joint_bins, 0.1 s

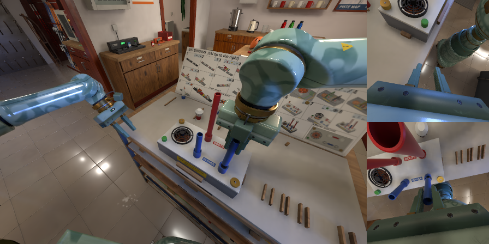R joints 122 30 -97 121 -101 101 -97, 366 -85 218, 0 0 -100, -43 -90 0, 19. L joints 81 68 -77 98 144 -95 -48, 452 294 112, -12 -53 -84, -98 21 0, 32. Torso joints 314. Base. Camera 156 14 494, 71 12 -70, 17 -98 0

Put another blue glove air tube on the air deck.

127 128 127 128 127 127 129 0 128 128 128 128 128 128 128 73 128 128 128 128
